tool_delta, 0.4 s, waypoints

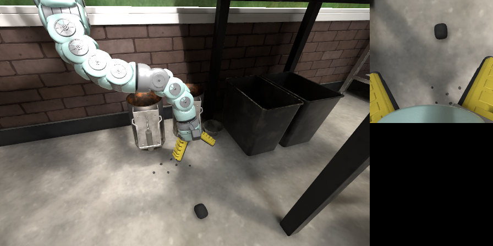R 43 417 393, 26 93 -24, -89 13 -44, 87. Camera 719, 1 60 80, 100 -2 0

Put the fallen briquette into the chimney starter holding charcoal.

R467513594
